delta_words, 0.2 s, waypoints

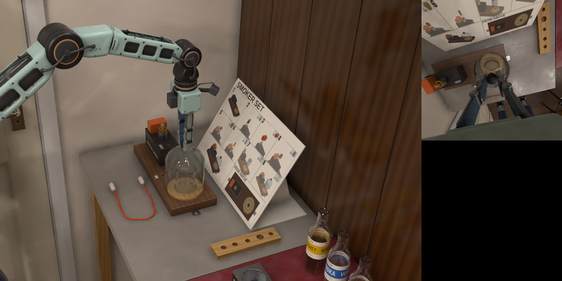R -39 1053 1542, 1 100 -1, 40 -1 -92, 25. Base. Camera 1261, 2 56 83, 100 -3 0

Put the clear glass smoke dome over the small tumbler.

R down 5 near 1 tipaway 0 close 8 B500500500
